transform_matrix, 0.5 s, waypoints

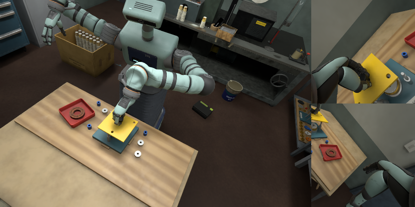R 438 -316 264, 0 0 -100, 100 0 0, 81, tips 13 -10 103, 18 89 104, 3 90 105. L 629 112 146, 0 1 -100, -100 10 0, 8, tips 13 -27 104, 21 -48 106, 5 -49 106. Base. Camera 1004 312 740, -66 -13 -74, -36 92 16
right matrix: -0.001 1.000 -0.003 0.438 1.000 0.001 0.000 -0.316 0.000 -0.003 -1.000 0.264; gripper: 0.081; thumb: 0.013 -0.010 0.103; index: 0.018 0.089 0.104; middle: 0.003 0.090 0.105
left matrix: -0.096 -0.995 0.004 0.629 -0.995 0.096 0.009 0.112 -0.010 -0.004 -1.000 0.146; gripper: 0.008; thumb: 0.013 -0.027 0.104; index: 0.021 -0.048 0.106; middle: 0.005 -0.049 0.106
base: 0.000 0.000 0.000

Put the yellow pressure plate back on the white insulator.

right matrix: -0.001 1.000 -0.002 0.437 1.000 0.001 0.000 -0.315 0.000 -0.002 -1.000 0.265
left matrix: -0.098 -0.995 -0.004 0.618 -0.995 0.098 0.003 0.089 -0.003 0.004 -1.000 0.144; gripper: 0.000; thumb: 0.014 -0.040 0.101; index: 0.019 -0.042 0.104; middle: 0.005 -0.043 0.103
